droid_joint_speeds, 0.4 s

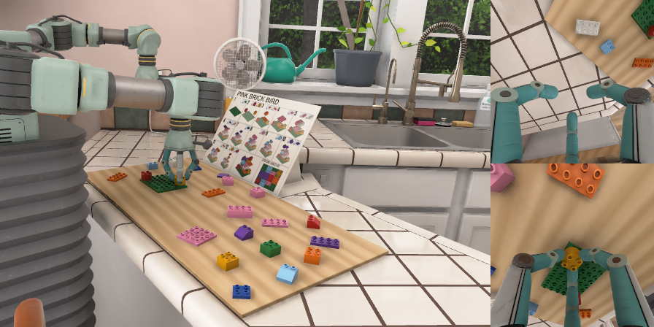R joints 84 12 -95 83 -126 98 45, 520 -3 39, 0 1 -100, -100 6 0, 25, tips 0 -21 144, 18 10 144, -17 10 145. L joints 106 39 -107 69 -110 107 -122, 600 320 193, 0 0 -100, -44 -90 0, 47, tips 0 32 133, 27 -16 132, -27 -16 133. Torso joints 354. Base. Camera -137 -999 442, 65 70 -28, 74 -67 5

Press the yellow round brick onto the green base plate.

[-0.02, -0.01, -0.01, -0.02, -0.01, -0.02, 0.00, 0.93, 0.000, 0.000, 0.000, 0.000, 0.000, 0.000, -0.003, 0.000, 0.002, 0.00, 0.00, 0.00, 0.00, 0.00, 0.00, 0.00, 0.67, 0.000, 0.000, 0.000, 0.000, 0.000, 0.000, 0.000, 0.000, 0.000, 0.000, 0.000, 0.000, 0.000]
